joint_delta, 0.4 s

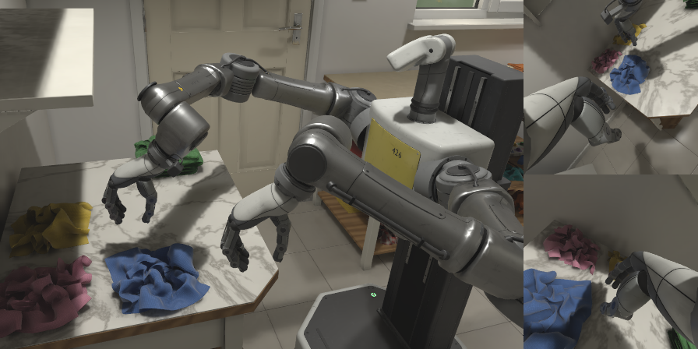R joints 106 27 -81 59 -109 83 -107, 755 26 899, 3 -2 -100, 95 -32 4, 38, tips 14 24 134, 25 78 136, 6 78 135, -11 78 132. L joints 80 82 -50 101 -84 83 -159, 560 289 964, -13 5 -99, -93 33 14, 40, tips 14 -23 134, 25 -79 135, 7 -79 135, -11 -79 131. Torso joints 478. Base. Camera 774 861 1457, -30 -82 -49, -95 31 5

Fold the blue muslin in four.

R498384471305467534570501t500500500i500500500m500500500r500500500 L500500500500500500500501t500500500i500500500m500500500r500500500 B500500500
